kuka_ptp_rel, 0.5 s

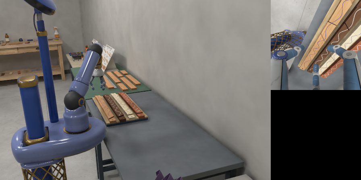R joints -41 41 37 77 -25 74 81, 291 468 188, -2 -7 -100, 100 -2 -2, 72, tips 0 -44 147, 38 22 147, -38 22 147. Torso joints 582. Base. Camera -59 -1449 807, 30 90 -32, 95 -33 -3

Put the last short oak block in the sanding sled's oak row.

END
